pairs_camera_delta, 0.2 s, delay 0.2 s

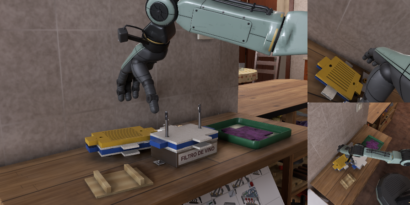R -41 7 787, 4 98 19, -47 -15 87, 115, tips 19 -34 136, 28 145 135, 5 146 136, -17 146 132. Camera 286, -3 -98 -19

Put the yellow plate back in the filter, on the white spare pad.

position x=-41 y=+41 z=+17 rotation rx=+0.4 ry=+3.3 rz=+1.1 grip=-1 thumb thumb_x=+0 thumb_y=+0 thumb_z=+0 index index_x=+0 index_y=+0 index_z=+0 middle middle_x=+0 middle_y=+0 middle_z=+0 ring ring_x=+0 ring_y=-1 ring_z=+0
